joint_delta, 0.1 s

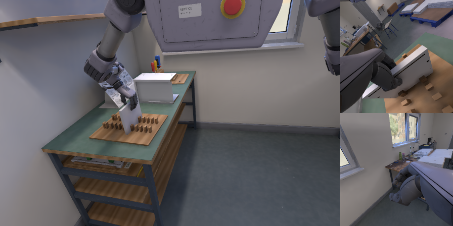R joints 29 29 93 4 -65 77, 660 -505 1283, 68 20 -71, 42 -90 15, 24, tips 15 27 124, 22 67 125, 5 66 125, -11 40 66, -27 38 59. L joints 5 47 67 82 -94 -113, 328 529 941, 0 0 -100, 8 100 0, 10, tips 15 -32 124, 21 -57 125, 5 -57 125, -11 -55 122, -30 -54 109. Torso joints 657. Base. Camera -537 -67 1417, 82 33 -47, 31 -94 -11

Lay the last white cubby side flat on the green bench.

R500500500500500500501t500500500i500500500m500500500r500500500l500500500 L496504507505501505490t505462481i498522490m500509495r501508496l500501499 B500500500
